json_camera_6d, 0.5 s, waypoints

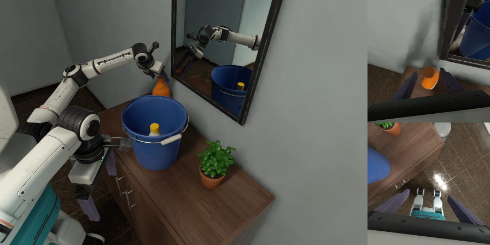R -220 194 628, -4 74 67, -10 66 -74, 128. L -128 -238 1224, 23 26 94, 89 34 -31, 76. Camera 891, 5 -74 -67
{"right": {"position": [-0.220, 0.194, 0.628], "rotation": [0.994, 0.099, -0.043, -0.098, 0.661, -0.744], "gripper": 0.128}, "left": {"position": [-0.128, -0.238, 1.224], "rotation": [0.401, -0.904, 0.147, 0.886, 0.341, -0.314], "gripper": 0.076}}

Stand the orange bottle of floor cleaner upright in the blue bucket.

{"right": {"position": [-0.220, 0.194, 0.627], "rotation": [0.994, 0.099, -0.043, -0.098, 0.661, -0.744], "gripper": 0.128}, "left": {"position": [-0.124, -0.236, 1.237], "rotation": [0.400, -0.905, 0.143, 0.885, 0.341, -0.316], "gripper": 0.076}}
